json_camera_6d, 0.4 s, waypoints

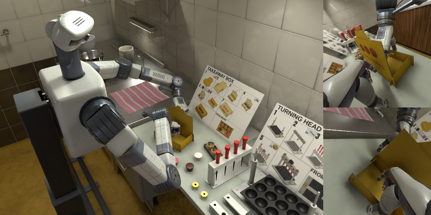R 38 163 1432, 1 88 48, 50 -42 76, 49, tips 14 3 124, 15 91 125, 6 44 74, -9 40 66, -21 40 59. L 78 80 1516, -16 94 31, -38 -35 86, 54, tips 15 0 124, 15 -95 126, 6 -43 74, -10 -40 66, -22 -39 59. Base. Camera 953, -6 -83 -55
{"right": {"position": [0.038, 0.163, 1.432], "rotation": [-0.868, -0.230, 0.440, 0.496, -0.417, 0.761], "gripper": 0.049, "thumb": [0.014, 0.003, 0.124], "index": [0.015, 0.091, 0.125], "middle": [0.006, 0.044, 0.074], "ring": [-0.009, 0.040, 0.066], "little": [-0.021, 0.040, 0.059]}, "left": {"position": [0.078, 0.080, 1.516], "rotation": [-0.909, -0.024, -0.417, -0.383, -0.346, 0.856], "gripper": 0.054, "thumb": [0.015, 0.000, 0.124], "index": [0.015, -0.095, 0.126], "middle": [0.006, -0.043, 0.074], "ring": [-0.010, -0.040, 0.066], "little": [-0.022, -0.039, 0.059]}, "base": [0.000, 0.000, 0.000]}

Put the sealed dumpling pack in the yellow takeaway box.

{"right": {"position": [0.030, 0.105, 1.389], "rotation": [-0.868, -0.230, 0.440, 0.496, -0.417, 0.761], "gripper": 0.050, "thumb": [0.014, 0.003, 0.124], "index": [0.015, 0.092, 0.126], "middle": [0.006, 0.044, 0.074], "ring": [-0.010, 0.041, 0.066], "little": [-0.021, 0.040, 0.059]}, "left": {"position": [0.078, 0.080, 1.516], "rotation": [-0.909, -0.024, -0.417, -0.384, -0.347, 0.856], "gripper": 0.055, "thumb": [0.015, 0.001, 0.125], "index": [0.015, -0.095, 0.126], "middle": [0.006, -0.044, 0.073], "ring": [-0.010, -0.041, 0.066], "little": [-0.021, -0.039, 0.059]}, "base": [0.000, 0.000, 0.000]}
